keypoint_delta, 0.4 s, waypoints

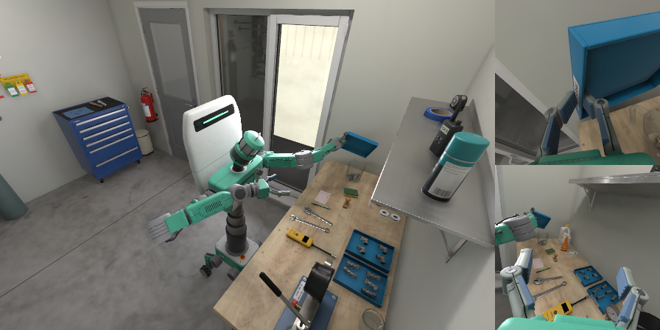R 161 680 795, 94 7 34, 34 -6 -94, 116. L 724 847 1508, 60 24 76, 75 17 -64, 4. Base. Camera 2036, 0 58 81, 100 0 0

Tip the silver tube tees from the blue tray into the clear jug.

R500500500499500500500500500 L496473501490518502496519496
